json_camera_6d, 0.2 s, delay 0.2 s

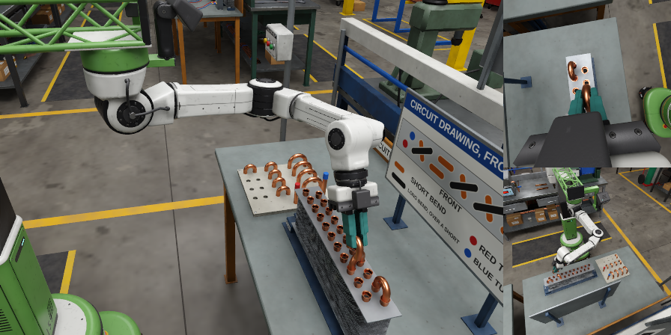R 226 157 842, 11 99 10, -96 13 -24, 15. Base. Camera 856, 2 -84 -55
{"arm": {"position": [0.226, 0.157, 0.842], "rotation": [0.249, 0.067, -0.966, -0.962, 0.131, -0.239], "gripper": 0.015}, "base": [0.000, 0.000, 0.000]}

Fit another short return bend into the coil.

{"arm": {"position": [0.244, 0.213, 0.820], "rotation": [0.213, 0.068, -0.975, -0.972, 0.112, -0.204], "gripper": 0.000}, "base": [0.000, 0.000, 0.000]}
